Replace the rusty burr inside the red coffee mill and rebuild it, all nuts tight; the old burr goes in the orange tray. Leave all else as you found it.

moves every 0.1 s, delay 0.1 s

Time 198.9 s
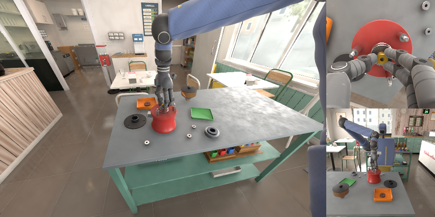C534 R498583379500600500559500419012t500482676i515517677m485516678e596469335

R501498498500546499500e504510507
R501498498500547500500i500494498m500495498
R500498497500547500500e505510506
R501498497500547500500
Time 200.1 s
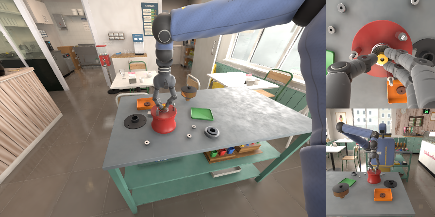C534 R499583379500600500400500504012t500483676i515517678m485517678e602481343

R498498497500542500500e498491494
R498497497500543500500t500508497
R498494498500532500500t500504499i500497499m500497499e501498499
R499487498500514500500t500499500i500500499m500499500e498484489
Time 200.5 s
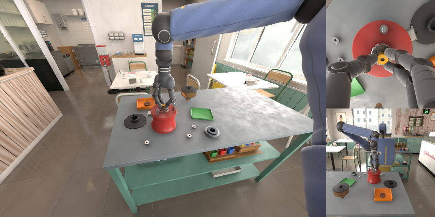C534 R499583378500600500418500558012t500483676i515517678m485517678e601480342

R499485498500491500500t500498500i500501500m500501500e497480486
R499492499500468500500t500496500e498488491
R499498501500455500500i500503501m500503500e498492494
R500501501500453500500t500498500
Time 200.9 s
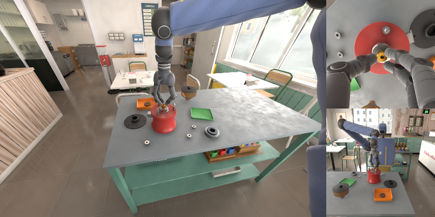C534 R499579378500600500409500541014t500481676i515518678m485518678e599472337

R499499501500453500500e498493495
R499498500500452500500
R498498499500452500500e496491494
R499499500500454500500
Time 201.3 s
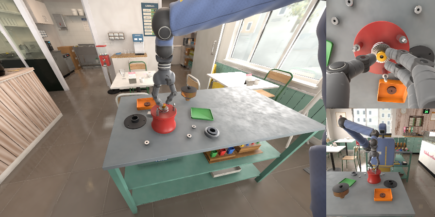C534 R499579379500600500403500478017t500480676i515519678m485519678e598469334

R498498500500456500500e499499500
R499499500500457500500t500501500i500499500m500499500
R498499500500456500500
R498499499501454500500t500500501e494492494
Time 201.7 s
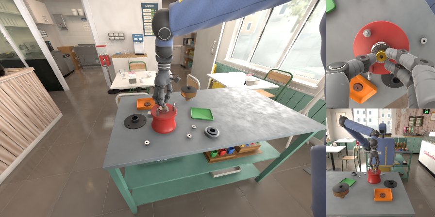C534 R499579379500600500439500421017t500480676i515519678m485519678e596467333

R497498499501452500500t500501500i500498500m500499500
R498498499500453500500i500499500
R498499499500452500500e493491494
R498499499500453500500
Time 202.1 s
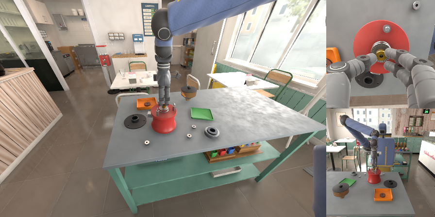C534 R498579380500600500516500401014t500481676i515517678m485518678e594463330

R497498498501453500500e493490492
R498499498501453500500
R498498497500452500500e493490492
R499498498500453500500
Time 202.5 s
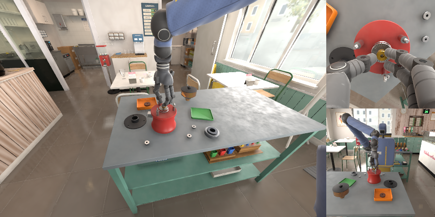C534 R498579379500600500578500437014t500481676i515517678m485518678e590457327

R499499498500453500500e493491492
R499499498500452500500
R498498498500452500500e492490491
R499498497500453500500
